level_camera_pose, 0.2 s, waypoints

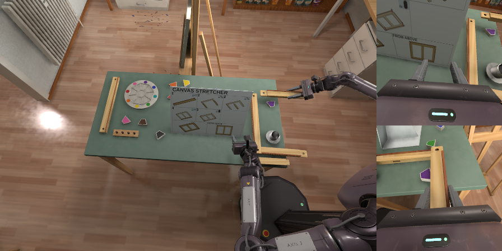R 623 1021 657, -80 60 6, 7 0 100, 39. L 270 970 352, -3 64 77, 100 0 4, 52. Base. Camera 1089, 0 92 40, 100 0 0
R656755414420560506507500600039 L567743338497564577600500504052 B500500500

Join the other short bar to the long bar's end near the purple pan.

R656756415420559505507500600029 L568743339497564577600500504052
